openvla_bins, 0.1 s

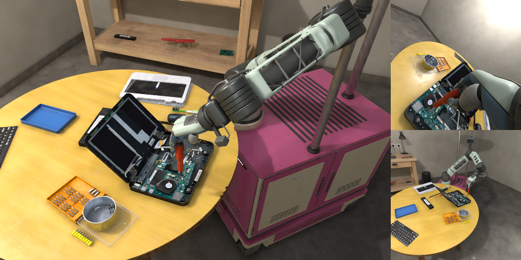R -31 50 827, -9 68 72, -98 -20 6, 2, tips 14 33 104, 16 62 108, 5 33 53, -8 32 49, -18 32 45. Camera 1523, 0 -75 -66

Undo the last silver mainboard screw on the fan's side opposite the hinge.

127 128 128 127 117 118 0 128 128 128 128 128 128 128 128 128 128 128 128 128 128 128
